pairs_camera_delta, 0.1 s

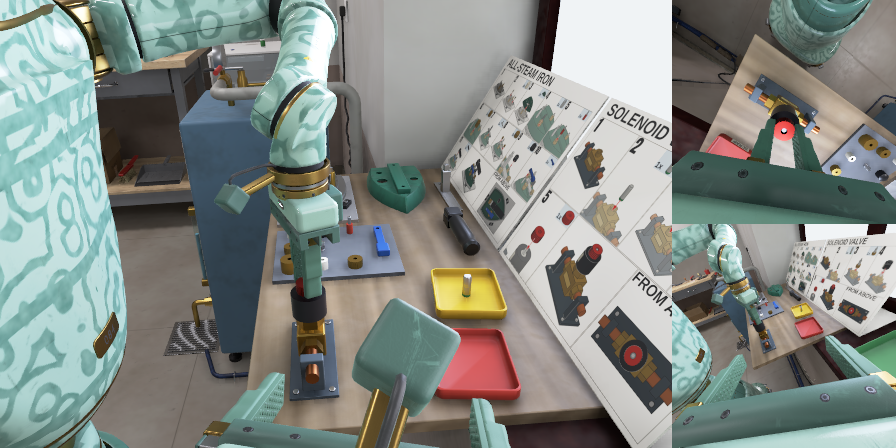R 21 107 297, 18 -9 98, 98 7 -17, 110. L -35 69 635, 4 90 44, -39 -39 83, 25. Camera 465, -5 -89 -45

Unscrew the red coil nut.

R: position x=+0 y=+0 z=+0 | L: position x=+1 y=+0 z=+1 rotation rx=+0.2 ry=-0.2 rz=+0.2 grip=-25
